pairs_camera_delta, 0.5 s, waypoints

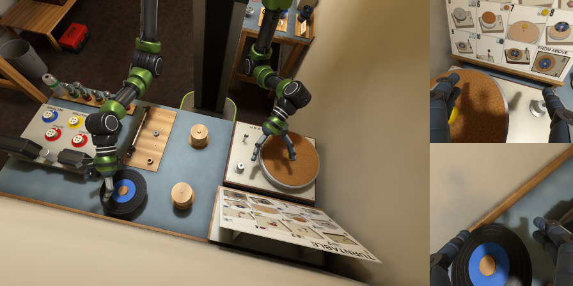R -414 154 711, -47 77 43, -69 -63 36, 98, tips 0 -58 145, 12 57 147, -12 57 147. L 219 51 753, 2 97 25, -100 3 -3, 126, tips 0 74 146, 12 -72 147, -12 -71 147. Base. Camera 889, 9 -40 -91

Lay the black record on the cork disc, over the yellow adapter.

R: position x=+3 y=+6 z=+9 rotation rx=+0.0 ry=+0.1 rz=+0.0 grip=-1 thumb thumb_x=+0 thumb_y=+0 thumb_z=+0 index index_x=+0 index_y=+0 index_z=+0 middle middle_x=+0 middle_y=+0 middle_z=+0 | L: position x=-138 y=+31 z=-35 rotation rx=+4.1 ry=-7.8 rz=+6.4 thumb thumb_x=+0 thumb_y=+0 thumb_z=+0 index index_x=+0 index_y=-1 index_z=+0 middle middle_x=+0 middle_y=-1 middle_z=+0 | base forward=+0 left=+0 turn_left=+0.0
